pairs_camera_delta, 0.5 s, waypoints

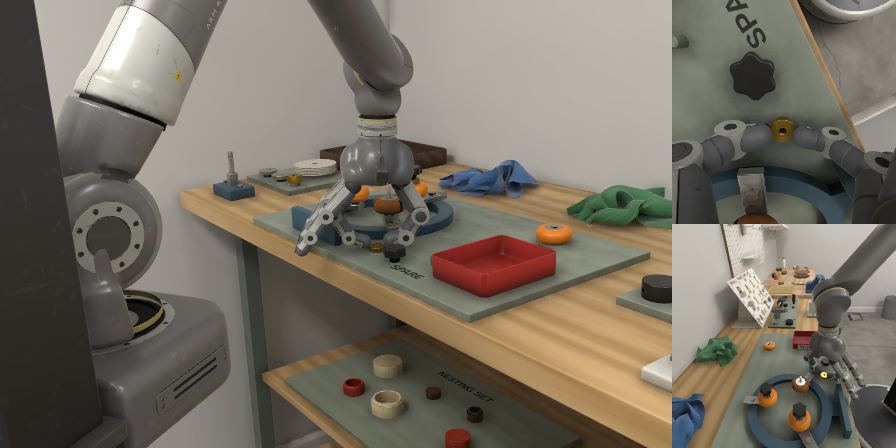R 64 34 1177, 0 96 29, -100 0 2, 18, tips 0 -23 157, 30 115 165, 0 18 160, -30 114 165. Base. Camera 390, -6 -96 -28

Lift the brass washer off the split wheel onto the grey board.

position x=+0 y=+0 z=+0 rotation rx=-0.1 ry=-1.0 rz=-0.3 grip=+5 thumb thumb_x=+0 thumb_y=-4 thumb_z=+0 index index_x=+0 index_y=+0 index_z=+0 middle middle_x=+0 middle_y=+3 middle_z=+0 ring ring_x=+0 ring_y=+0 ring_z=+0 | base forward=+0 left=+0 turn_left=+0.0
